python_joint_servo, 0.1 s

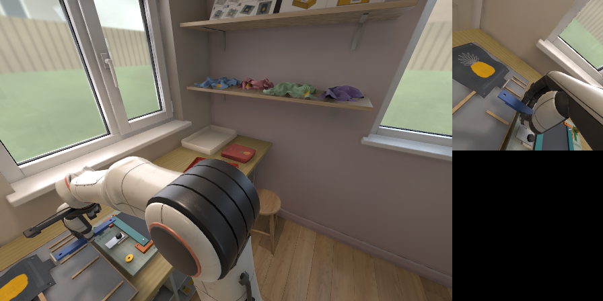R joints -16 4 110 -8 34 -9, 615 189 902, -2 0 -100, 96 29 -1, 20, tips 21 47 175, 33 88 177, 9 88 177, -14 60 79, -31 60 72. Torso joints 359. Base. Camera 8 95 1452, 64 -59 -49, -68 -73 0
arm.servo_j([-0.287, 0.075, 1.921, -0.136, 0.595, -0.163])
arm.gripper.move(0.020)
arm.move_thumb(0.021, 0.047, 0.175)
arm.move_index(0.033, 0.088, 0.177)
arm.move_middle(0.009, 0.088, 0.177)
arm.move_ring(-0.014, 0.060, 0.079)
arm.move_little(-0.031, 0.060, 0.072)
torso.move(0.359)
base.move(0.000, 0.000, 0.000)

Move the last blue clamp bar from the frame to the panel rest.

arm.servo_j([-0.396, 0.036, 1.964, -0.235, 0.595, 0.023])
arm.gripper.move(0.005)
arm.move_thumb(0.022, 0.064, 0.170)
arm.move_index(0.033, 0.078, 0.174)
arm.move_middle(0.009, 0.079, 0.174)
arm.move_ring(-0.014, 0.061, 0.079)
arm.move_little(-0.030, 0.059, 0.072)
